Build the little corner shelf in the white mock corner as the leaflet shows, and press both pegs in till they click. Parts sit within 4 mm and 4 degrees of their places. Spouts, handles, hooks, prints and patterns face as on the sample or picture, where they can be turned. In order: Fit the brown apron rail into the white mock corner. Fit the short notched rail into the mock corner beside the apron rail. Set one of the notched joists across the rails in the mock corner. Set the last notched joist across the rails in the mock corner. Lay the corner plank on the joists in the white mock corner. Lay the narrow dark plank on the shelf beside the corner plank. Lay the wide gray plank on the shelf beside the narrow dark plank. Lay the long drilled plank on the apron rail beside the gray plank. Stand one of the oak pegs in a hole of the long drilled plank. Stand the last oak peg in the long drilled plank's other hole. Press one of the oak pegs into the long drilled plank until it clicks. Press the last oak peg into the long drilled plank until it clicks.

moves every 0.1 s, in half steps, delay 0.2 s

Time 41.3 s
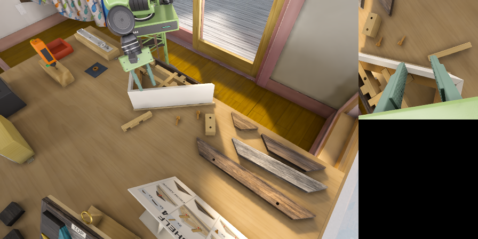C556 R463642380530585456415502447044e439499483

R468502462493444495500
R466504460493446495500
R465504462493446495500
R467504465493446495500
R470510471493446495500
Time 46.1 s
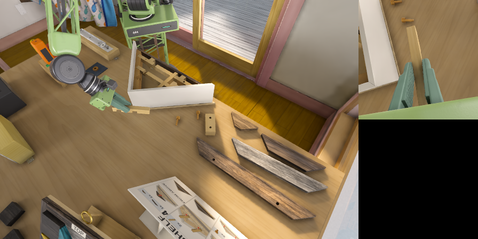C556 R447649364559581494492498400017e418522455

R507476536505554503500
R509482545507554502500
R511486553507554502500
R514492559507554502500
R512494563507554502500
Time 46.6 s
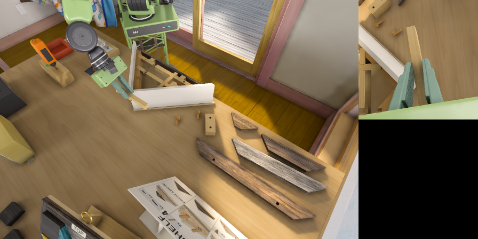C556 R449640372546583469442501418017e424505473

R512494566505554503500
R512494566505554503500
R512492563504552505500
R508496543503534503500
R505500522500516500500
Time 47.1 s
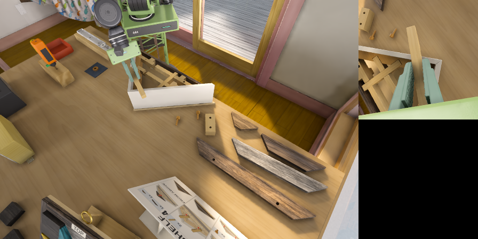C556 R452638390523586455409503459017e433494490

R501502510500510500500
R502500512498508501500
R503498513498508501500
R502500512500508500500
R502498512500508500500
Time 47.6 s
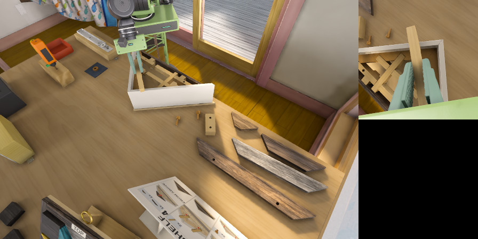C556 R453637397513586451402502478017e438490497

R502498509500508500500
R502498512500508500500
R500500513501508502500
R502500514501508502500
R502500512500510500500
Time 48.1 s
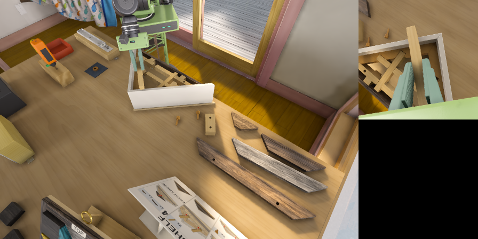C556 R454637400509586450401502486017e439489499

R503498516497512500500
R506496529496522501500
R509494542491530502500
R510496549490534501500
R507500554487542500500
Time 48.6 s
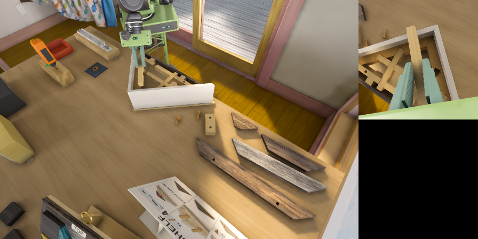C556 R455636405501586449400501499017e442488503

R506506560486550502500
R506522553485552504500
R498540538485552507500
R497550524486548509500
R494550515488540510500
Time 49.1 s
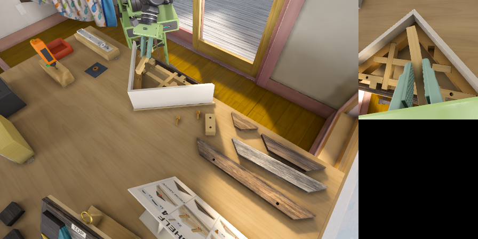C556 R457638420477578442408502539017e453486508

R494546508495526510500
R498536504500512506500
R498518501500504503500
R498508501
hold
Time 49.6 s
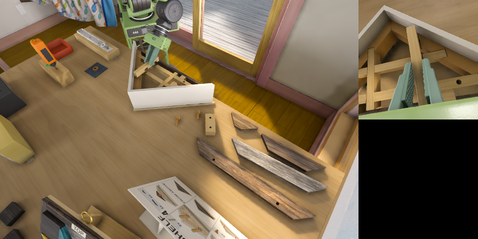C556 R456650424454571446424500565017e468496494

hold
hold
R500504500
R500508500
R499512498
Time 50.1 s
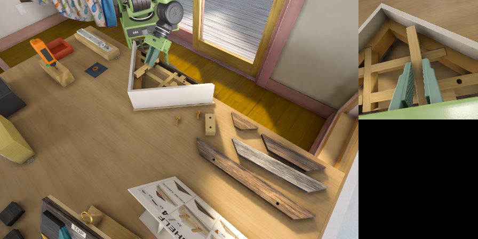C556 R456651424454571447424500566017e468497493

R499512498
R500512500
R501510502
R500510500
R500512500
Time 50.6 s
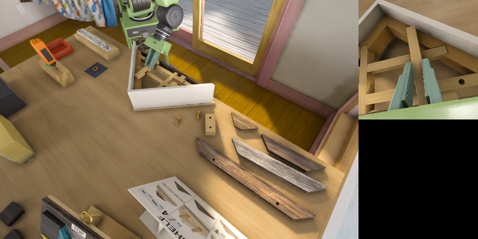C556 R455654424454571447424500566017e469499491

R500512500
R500512500
R500512500
R500510500502500499510
R500506500502500499509
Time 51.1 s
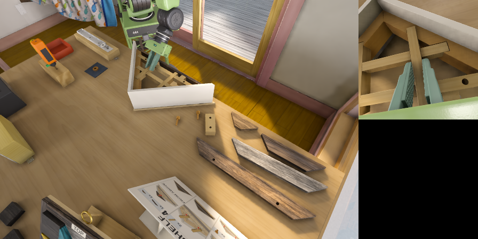C556 R455657424454571447424500565017e471501488

hold
hold
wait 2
R500482500
R500460500
R502432499496494495500
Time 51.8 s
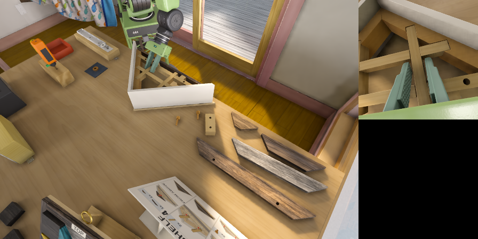C556 R455658424454571447424500566026e471502487

R509420492495486491500
R534430479497476490500
R563454460499468490500
R584480445501466492500
R592496438502464493540
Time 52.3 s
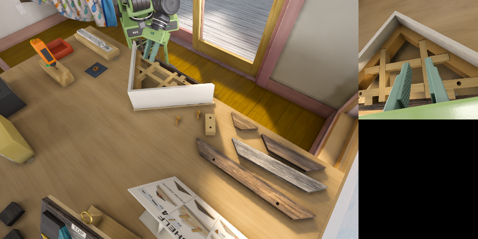C556 R459641421464572441418506557026e462491502

R599506434503464495540
R598508436503464495540
R599506437502464496538
R599506437502464499500
R599506437503464500500
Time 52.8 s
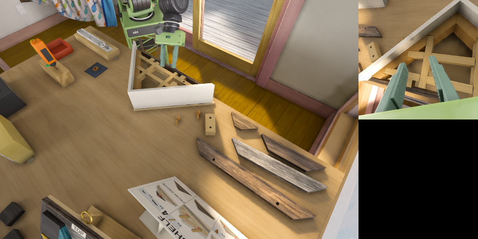C556 R484640405489575435404510528047e465493500

R599506437503464500500
R597506439500464500500
R597504439501466502500
R595504438500466503500
R597504439500464503500
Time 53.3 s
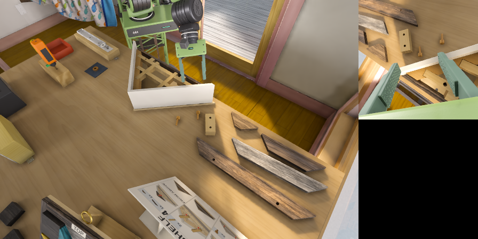C556 R511641388510577437401509495072e473500490

R597504439500464503500
R597504439497466503500
R597506439495464504500
R594512441495462504500
R582528449498464504500
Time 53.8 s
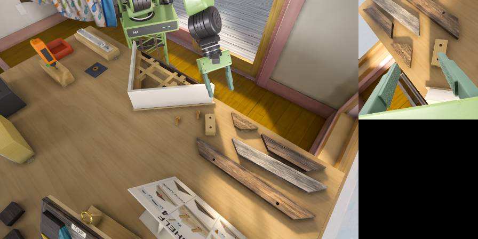C556 R536642372528577443407505463072e481511479

R567546459500464506500
R546562474504466507500
R528570487506472508500
R512558495505480506500
R504542499503488503500
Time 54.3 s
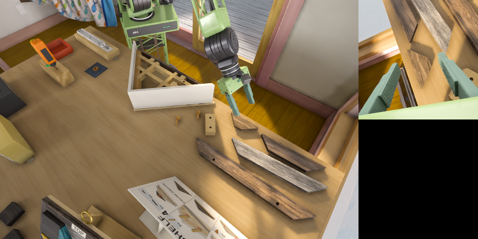C556 R556653360540579455425500434072e489526465

R501520502
R501508502501498502500
hold
hold
R502520496502500499496
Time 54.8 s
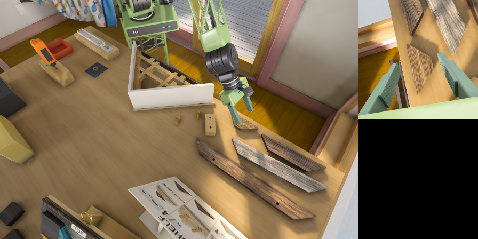C556 R558662360542582461432500426072e491532460

R505538493
R506550492500500500500
R506546495
R503542497
R502532499
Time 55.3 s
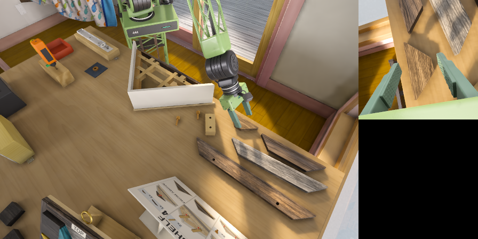C556 R558669359542582462433501426068e492537457

R500518500
hold
hold
R500498500500500500474
hold
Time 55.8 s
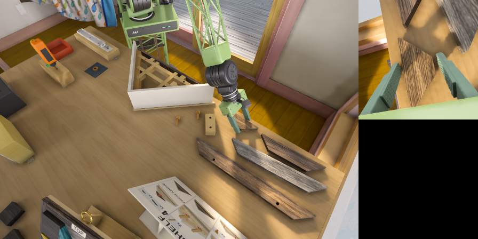C556 R559676358542582462433500426068e494541454

hold
hold
hold
hold
hold
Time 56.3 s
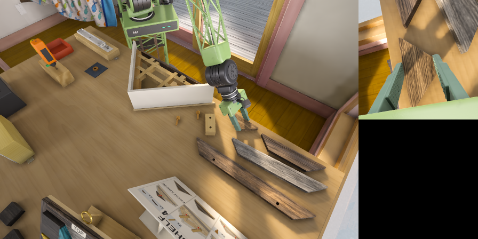C556 R559676358542582462433500426053e494541454

hold
R500482500
R500460500
R497432503
R490416503
R477406509
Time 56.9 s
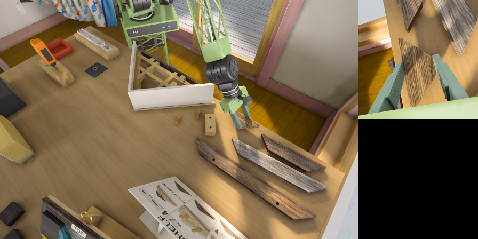C556 R559670358542582462433500426053e493539455

R460408515
R440420522
R422436529500498500500
R411458534
R405476536
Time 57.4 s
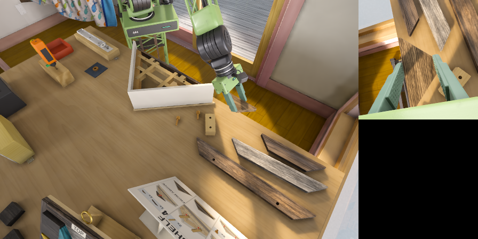C556 R548646362543582461433500426053e484523466

R400490537
R399498538
R399502538
R400502537
R400502537
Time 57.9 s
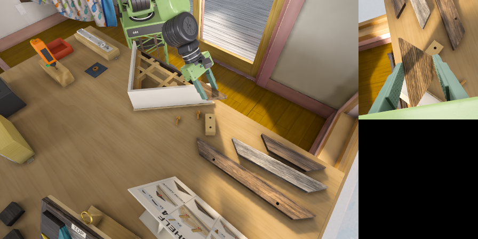C556 R521641373543582461433500426053e467510474

R399502538501498502500
R399502538
R400502537
R399502538
R399502538
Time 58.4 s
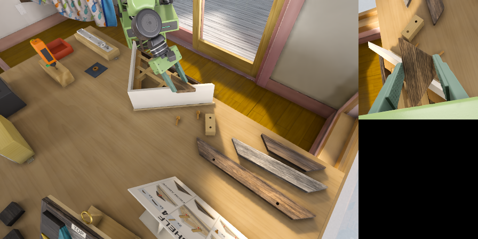C556 R493642383543582462434500425053e451502480

R400502537
R402504536
R411508534500498500500
R424512531
R453522519
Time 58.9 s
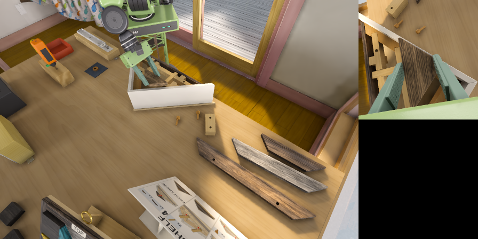C556 R465642393543582462434500425053e435497485

R480528507
R496520501
hold
hold
hold
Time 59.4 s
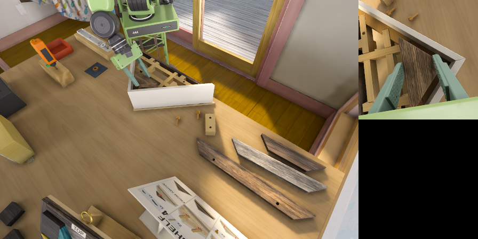C556 R456647397543582462434500424053e429498483

R502508499
R502516499
R499520498
R500518500
R500516500
R500514500500500500510
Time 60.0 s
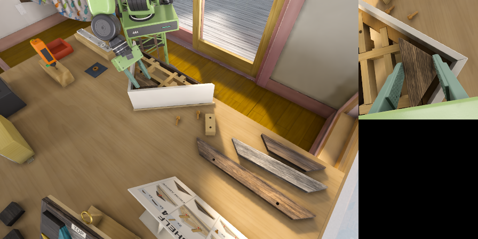C556 R456650397543582462434500424053e429500481

R498508501500500500506
hold
R500500500
hold
R502498499495500504500
